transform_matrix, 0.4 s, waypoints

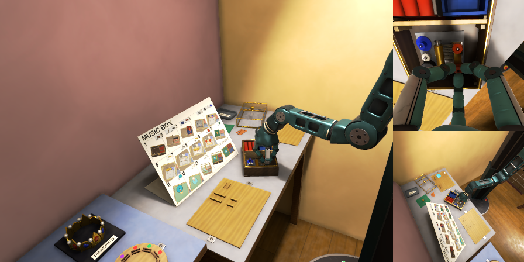R 276 -355 43, 0 0 -100, -62 78 0, 10, tips 0 -14 151, 12 7 151, -10 6 150. Base. Camera 727 496 734, -17 -86 -48, -96 25 -10
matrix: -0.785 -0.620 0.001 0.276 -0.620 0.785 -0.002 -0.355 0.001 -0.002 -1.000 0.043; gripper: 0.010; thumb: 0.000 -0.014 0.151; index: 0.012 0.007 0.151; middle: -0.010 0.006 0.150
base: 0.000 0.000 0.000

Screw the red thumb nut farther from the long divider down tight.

matrix: -0.790 -0.613 -0.001 0.277 -0.613 0.790 -0.007 -0.355 0.005 -0.005 -1.000 0.043; gripper: 0.008; index: 0.012 0.006 0.151; middle: -0.011 0.005 0.150
